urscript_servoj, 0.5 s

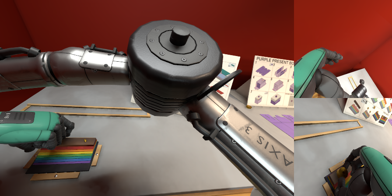R joints 134 -18 -101 71 101 -114 156, 467 127 27, 1 0 -100, 31 -95 0, 10, tips 17 29 107, 18 64 109, 6 45 63, -10 42 56, -22 42 51. L joints 123 126 -8 129 124 -94 111, 238 329 387, 80 -48 -36, -48 -87 10, 96, tips 15 12 123, 21 -106 124, 4 -106 125, -13 -107 122, -28 -104 102. Torso joints 78. Base. Head -20 14. Camera 257 -31 308, 75 -33 -57, -32 -94 13
servoj([2.3426, -0.3201, -1.7662, 1.2443, 1.7634, -1.9979, 2.7167]) # right
rq_move(228) # right
set_thumb([0.017, 0.029, 0.107]) # right
set_index([0.018, 0.064, 0.109]) # right
set_middle([0.006, 0.045, 0.063]) # right
set_ring([-0.010, 0.042, 0.056]) # right
set_little([-0.022, 0.042, 0.051]) # right
servoj([2.1508, 2.2062, -0.1405, 2.2525, 2.1711, -1.6488, 1.9296]) # left
rq_move(0) # left
set_thumb([0.015, 0.012, 0.123]) # left
set_index([0.021, -0.106, 0.124]) # left
set_middle([0.004, -0.106, 0.125]) # left
set_ring([-0.013, -0.107, 0.122]) # left
set_little([-0.028, -0.104, 0.102]) # left
set_torso([0.078])
set_base([0.000, 0.000, 0.0000])
set_head([-0.3504, 0.2503])

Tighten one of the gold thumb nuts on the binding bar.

servoj([2.3433, -0.0597, -1.6882, 1.7069, 1.3877, -1.7278, 2.1021]) # right
rq_move(207) # right
set_thumb([0.017, 0.024, 0.108]) # right
set_index([0.017, 0.068, 0.109]) # right
servoj([2.1447, 2.2050, -0.1320, 2.2453, 2.1721, -1.6503, 1.9292]) # left
set_torso([0.076])
set_base([0.000, 0.000, 0.0002])
set_head([-0.3475, 0.2497])
